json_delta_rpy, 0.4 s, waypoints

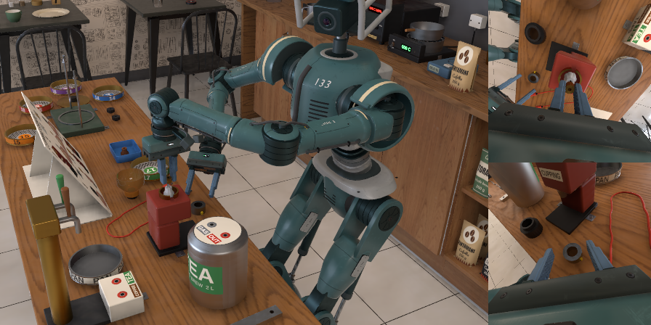R 406 -113 60, 54 61 -58, 74 -67 -1, 62. L 541 -2 203, 0 0 -100, 100 7 0, 17. Base. Camera 961 1169 934, -42 -77 -49, -88 47 1

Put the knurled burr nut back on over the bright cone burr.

{"right": {"position": {"x": 0.7, "y": 0.7, "z": -9.0}, "rotation": {"roll": -0.3, "pitch": 0.1, "yaw": 0.3}}, "left": {"position": {"x": 0.8, "y": -0.2, "z": -0.5}, "grip": 0.00}, "base": {"forward": 0.0, "left": -0.2, "turn_left": 0.0}}
